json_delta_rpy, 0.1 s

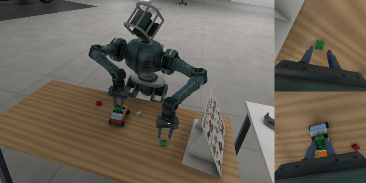R 504 57 120, -1 1 -100, 20 -98 -1, 31. L 550 372 63, 0 -1 -100, 46 -89 1, 47. Base. Camera 1407 548 828, -80 -33 -50, -42 90 7

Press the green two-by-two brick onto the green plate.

{"right": {"grip": 0.00}}
